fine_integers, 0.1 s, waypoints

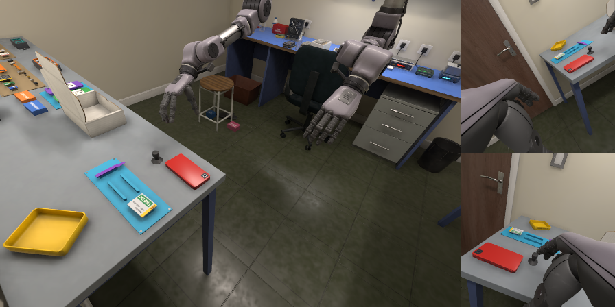R 639 -139 113, 14 34 -93, 99 -5 13, 96, tips 15 -12 123, 26 105 124, 5 106 125, -16 106 122, -40 102 103. L 441 254 167, 5 -14 -99, -100 -1 -5, 96, tips 15 12 123, 26 -105 124, 5 -106 125, -16 -106 122, -40 -102 103. Base. Camera 1036 383 521, -60 -45 -67, -66 75 8
63901,-13915,11325,-21079,-20612,-5202,9600,1502,-1207,12306,2592,10546,12443,500,10635,12531,-1610,10621,12173,-3973,10203,10318,44067,25381,16664,21779,-21590,2110,9600,1501,1199,12308,2592,-10542,12444,500,-10619,12530,-1612,-10634,12168,-3972,-10202,10319,0,0,0

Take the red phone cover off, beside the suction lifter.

63998,-13984,11345,-21042,-20716,-5380,9600,1499,-1201,12307,2591,10539,12445,500,10631,12533,-1610,10615,12175,-3972,10200,10320,50384,21822,14986,21776,-21463,2573,9600,1500,1197,12309,2592,-10542,12444,500,-10618,12530,-1612,-10633,12168,-3972,-10202,10319,58,-13,-5
